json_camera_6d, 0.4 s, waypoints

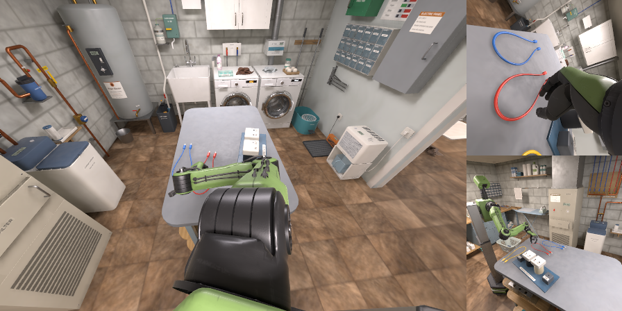R -134 105 754, 41 45 80, -27 -77 58, 26, tips 15 26 124, 24 68 125, 6 68 125, -10 40 66. Base. Head -77 44. Camera 664, 0 -72 -69
{"arm": {"position": [-0.134, 0.105, 0.754], "rotation": [-0.872, 0.452, 0.190, -0.274, -0.770, 0.576], "gripper": 0.026, "thumb": [0.015, 0.026, 0.124], "index": [0.024, 0.068, 0.125], "middle": [0.006, 0.068, 0.125], "ring": [-0.010, 0.040, 0.066]}, "base": [0.000, 0.000, 0.000], "head": [-1.352, 0.768]}

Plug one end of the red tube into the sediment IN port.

{"arm": {"position": [-0.149, 0.035, 0.818], "rotation": [-0.932, -0.007, 0.363, 0.192, -0.858, 0.477], "gripper": 0.027, "thumb": [0.015, 0.025, 0.125], "index": [0.024, 0.067, 0.125], "middle": [0.006, 0.067, 0.125], "ring": [-0.010, 0.040, 0.067]}, "base": [0.000, 0.000, 0.000], "head": [-1.352, 0.768]}
